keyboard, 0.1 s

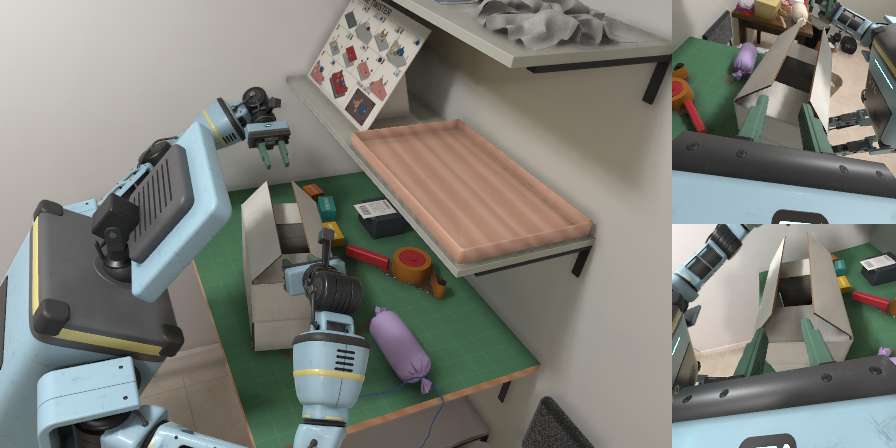R -22 731 891, -33 40 86, 93 0 36, 42. L -101 730 1295, 34 40 -85, -93 0 -37, 38. Base. Camera 1861, 4 58 82, 100 -7 0

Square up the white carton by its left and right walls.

R> f19 i3 e2 j1 z33 L> f19 k3 e2 l1 z33
